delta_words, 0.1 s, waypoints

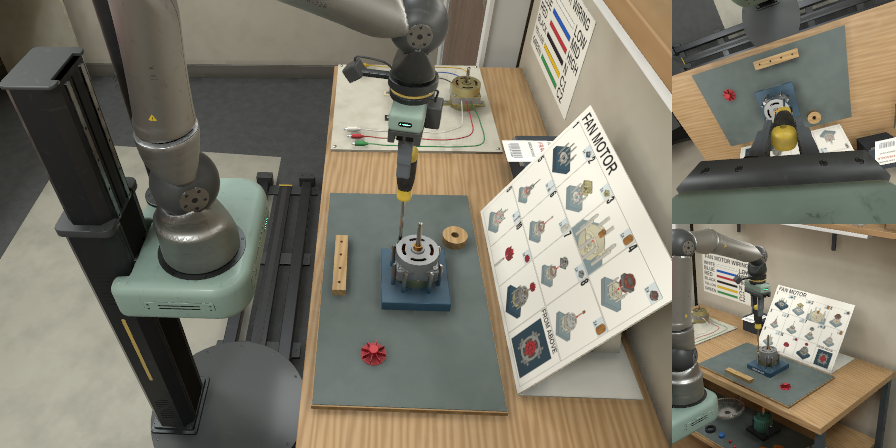R 100 537 694, -1 100 0, 24 0 97, 31. Base. Camera 802, -1 69 72, 100 2 0

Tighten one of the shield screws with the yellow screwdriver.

R left 2 up 2 ccw 6 close 9 B500500500
